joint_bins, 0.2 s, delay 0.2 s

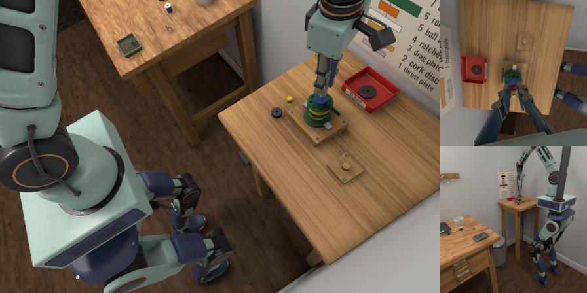R joints -4 34 -18 93 12 55 50, 552 -83 984, 0 0 -100, -93 -37 0, 17. Torso joints 380. Base. Camera 246 -355 1479, 8 48 -87, 85 -49 -19

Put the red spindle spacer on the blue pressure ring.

128 128 128 128 128 127 128 25 128 128 128 128
